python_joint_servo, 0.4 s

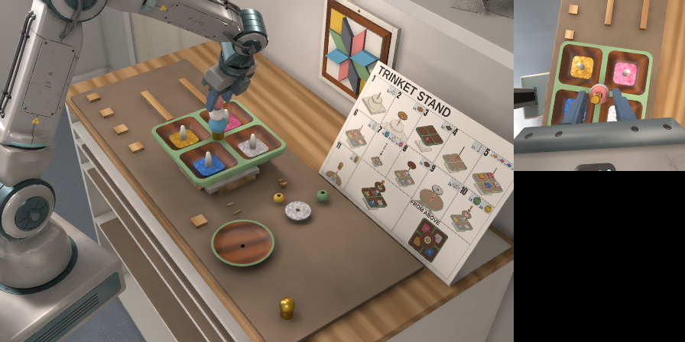R joints 0 25 -19 100 35 67 58, 552 -34 210, 3 42 -91, 100 -6 1, 41. Torso joints 564. Base. Camera -283 -844 995, 58 49 -65, 64 -77 0
arm.servo_j([-0.001, 0.439, -0.337, 1.740, 0.616, 1.177, 1.015])
arm.gripper.move(0.041)
torso.move(0.564)
base.move(0.000, 0.000, 0.000)

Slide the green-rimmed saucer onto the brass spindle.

arm.servo_j([0.038, 0.496, -0.383, 1.584, 0.452, 1.383, 1.029])
